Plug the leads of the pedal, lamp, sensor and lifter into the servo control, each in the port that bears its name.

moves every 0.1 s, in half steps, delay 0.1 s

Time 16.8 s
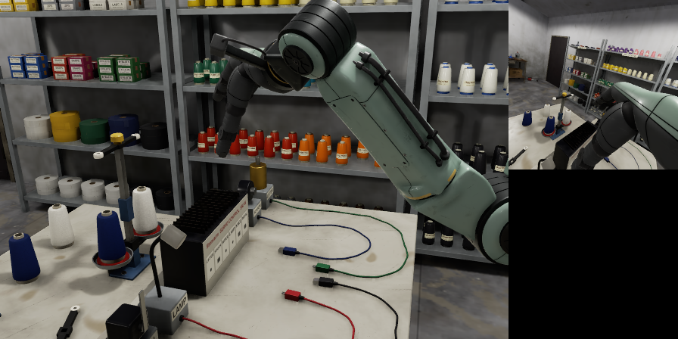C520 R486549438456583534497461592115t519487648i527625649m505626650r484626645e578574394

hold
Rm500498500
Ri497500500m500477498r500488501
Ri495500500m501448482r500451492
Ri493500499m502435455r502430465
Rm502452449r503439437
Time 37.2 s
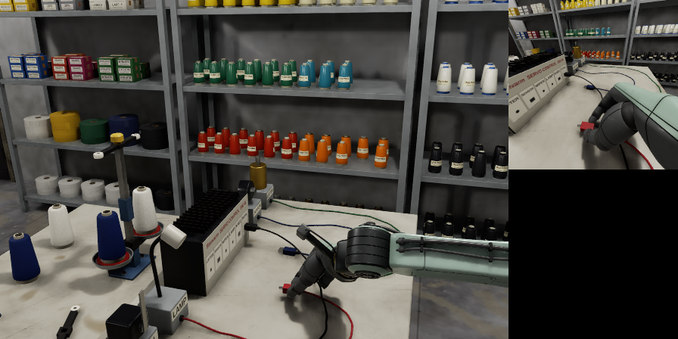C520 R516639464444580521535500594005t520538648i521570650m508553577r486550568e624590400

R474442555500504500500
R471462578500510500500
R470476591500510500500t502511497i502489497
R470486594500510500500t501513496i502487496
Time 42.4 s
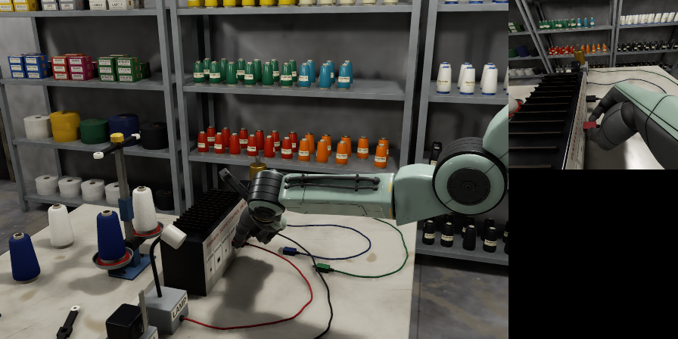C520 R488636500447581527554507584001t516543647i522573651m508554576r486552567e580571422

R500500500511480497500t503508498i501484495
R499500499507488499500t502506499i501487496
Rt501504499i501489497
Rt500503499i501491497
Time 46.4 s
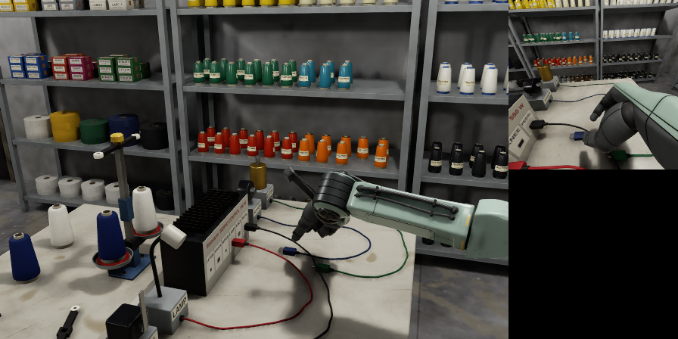C520 R525633502454580539564500577013t519533649i520579650m508552589r486548579e609586411

hold
hold
R497500500
R484500504500494500500
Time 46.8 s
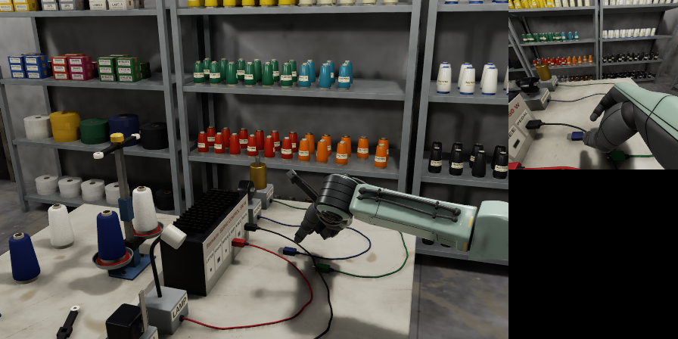C520 R525634502454580539564500577013t519533649i520579650m508552589r486548579e609586412

R469500509500488500500
R452500512500482500500
R441502515500478500500
R438502517500478500500
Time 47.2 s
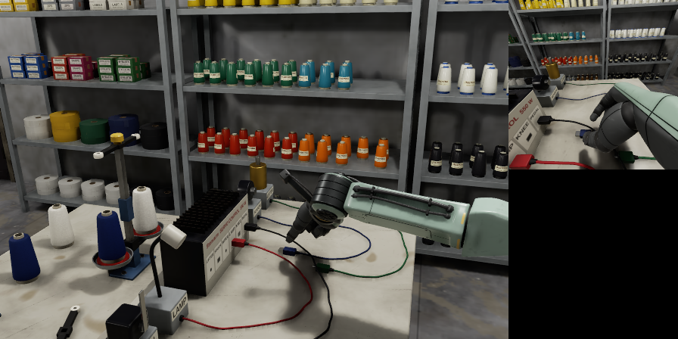C520 R517634504450580534556500583013t519533649i520579650m508552589r486548579e604584415

R442508516500478500500
R458526509499484501500
R476544504499492501500
R492546503
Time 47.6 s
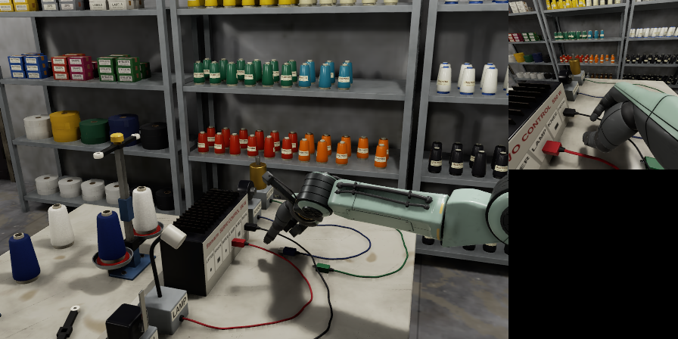C520 R506638507446580526544500590013t519533649i520579650m508552589r486548579e598581419

R500536503
R507526507
R511516514
R519508518
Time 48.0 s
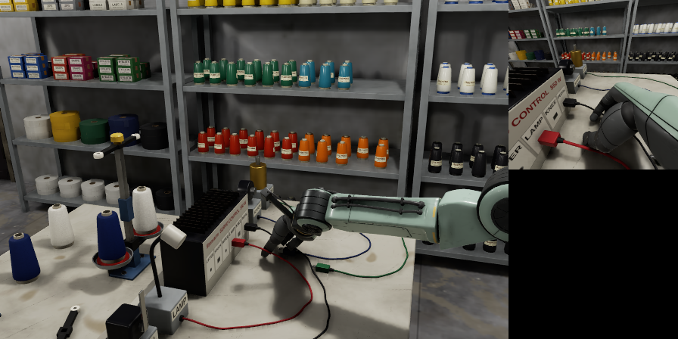C520 R506645508446580526544500590013t519533649i521579650m508552589r486548579e597580421

R524504515
R528502505
R530502496i500501500
R531502488
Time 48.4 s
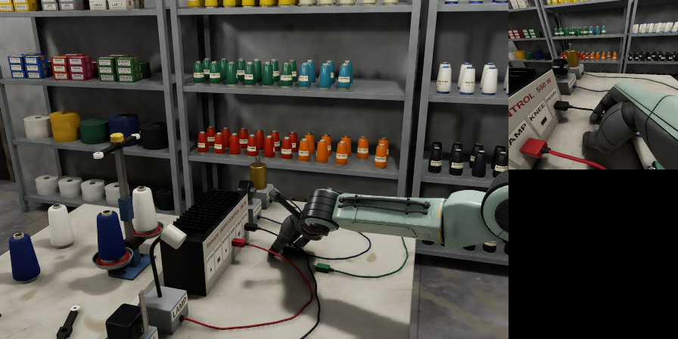C520 R511646511446580526544500590013t519533649i521578650m508552589r486548579e602582419

R530502487i499501500
R527502490
R521502493
R511502494t499501499
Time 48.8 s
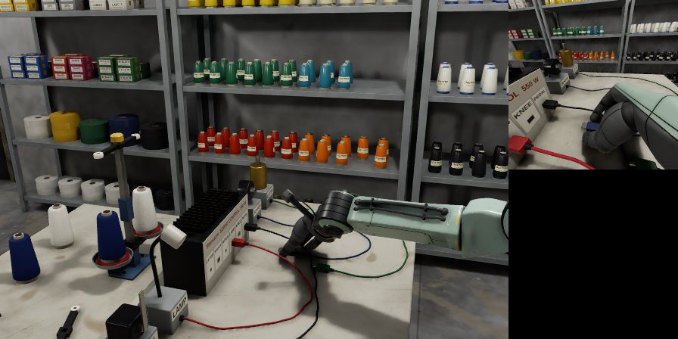C520 R517646508446580526544500590013t520533649i520579650m508552590r486548579e607585416

hold
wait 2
Ri500499500
Rt499503500i500496500
hold
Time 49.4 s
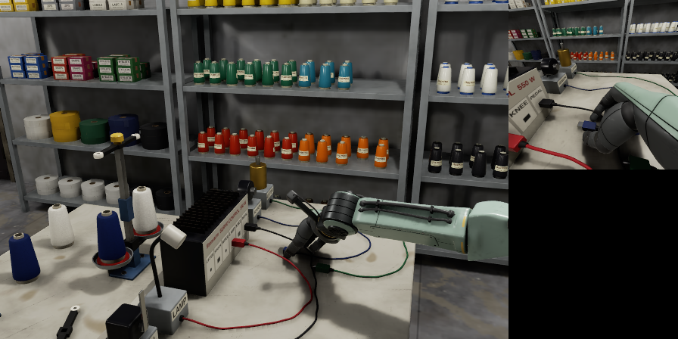C520 R518647508446580526544500590012t520534648i520579650m508552590r486548579e608585416

Ri500495500
Rt499503500i500495500
Rt499503500i500495500
Rt499503500i500495500
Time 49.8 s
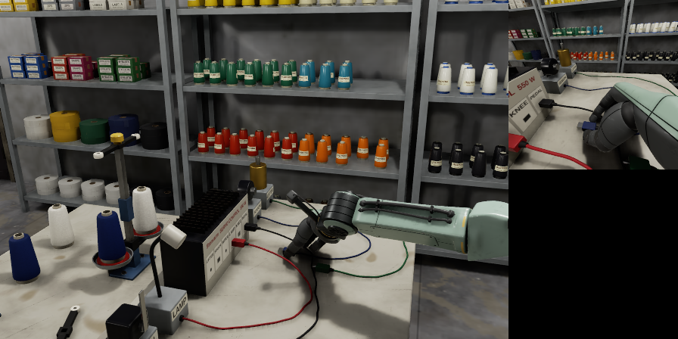C520 R518647508446580526544500590007t520537648i521573650m508552590r486548579e608585416

Rt499500500i500499500
Rt500507498i501492497m500500499r500500499
Rt501515496i503485495m501500496r500500497
Rt500514497i502486496r500500496
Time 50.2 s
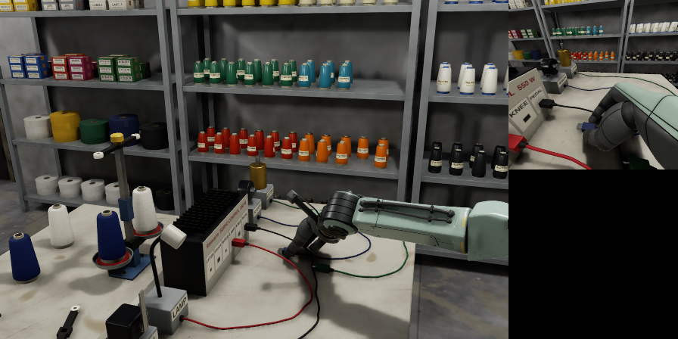C520 R518647508446580526544500590005t520537649i521570650m508552589r486548579e608585416

Rt500509498i501492498m500500496
Rm500500496r500500497
Ri502491498m500500496r500500497
Rt500510497i502490497m500500496r500500497
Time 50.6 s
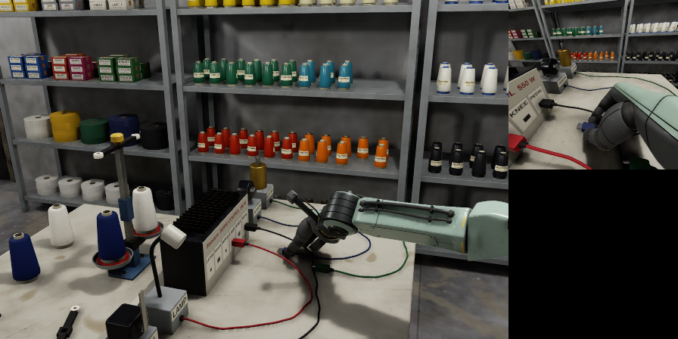C520 R518647508446580526544500590004t520538649i521570650m508552584r486548575e608585416

R500498500t500513497i502487496m500500496r500501497
R499484501i502486495m500500496r500501497
R497466500t500512497i501488496m500500496r500501497
R493446493i502488496m500501497r500501497
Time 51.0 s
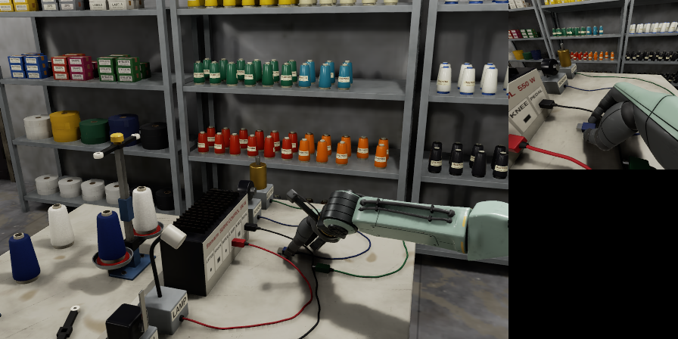C520 R518644508446580526544500590004t520538649i522570650m508552579r486549571e608585415

R484434482m500501498r500501498
R471442458t501513496i502487496r500502498
R463462438t501516496i502485495m500501499
R456478425t502518495i503482494
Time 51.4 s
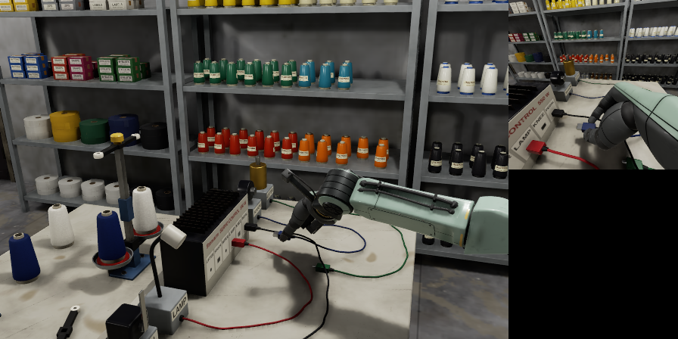C520 R514632501446580526544500590004t519538649i522570651m508554576r486551568e608586412

R454488421500502500500t502520494i504480493
R454492421t502522492i504478491
R453496423t502524492i503476490
R447510440500500500500t502521493i502479491
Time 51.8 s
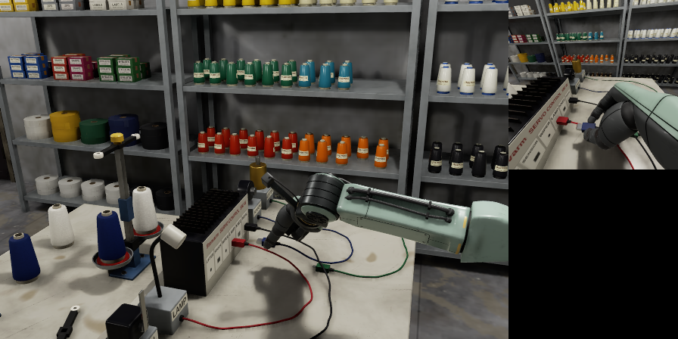C520 R504629484446580527545500589004t519539649i522570651m508554576r486551567e603585408

R443526464t503523492i504477491
R446534489t503521493i504479492
R453530507t503523492i504477491
R465518513t503524492i504476490
